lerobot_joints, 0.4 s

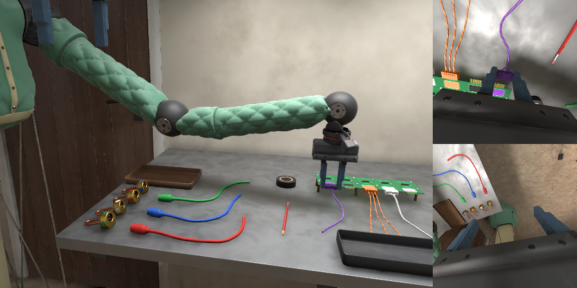R joints 92 50 -75 124 -80 103 -105, 618 -175 423, 0 0 -100, 0 -100 0, 110. L joints 53 8 -12 50 14 -102 -78, 1029 279 61, 0 1 -100, -99 -13 0, 32. Torso joints 769. Camera 1017 -617 401, -33 91 -26, 94 34 1
{"right_j1.pos": 92.1, "right_j2.pos": 50.0, "right_j3.pos": -75.2, "right_j4.pos": 124.0, "right_j5.pos": -80.0, "right_j6.pos": 102.6, "right_j7.pos": -104.7, "right_grip.pos": 100, "left_j1.pos": 53.3, "left_j2.pos": 7.7, "left_j3.pos": -12.0, "left_j4.pos": 50.5, "left_j5.pos": 14.2, "left_j6.pos": -101.8, "left_j7.pos": -78.4, "left_grip.pos": 29, "t1.pos": 768.9}

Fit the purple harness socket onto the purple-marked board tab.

{"right_j1.pos": 92.1, "right_j2.pos": 50.0, "right_j3.pos": -75.2, "right_j4.pos": 124.0, "right_j5.pos": -80.0, "right_j6.pos": 102.6, "right_j7.pos": -104.8, "right_grip.pos": 100, "left_j1.pos": 53.3, "left_j2.pos": 8.1, "left_j3.pos": -11.9, "left_j4.pos": 50.4, "left_j5.pos": 14.3, "left_j6.pos": -101.7, "left_j7.pos": -78.7, "left_grip.pos": 0, "t1.pos": 768.9}
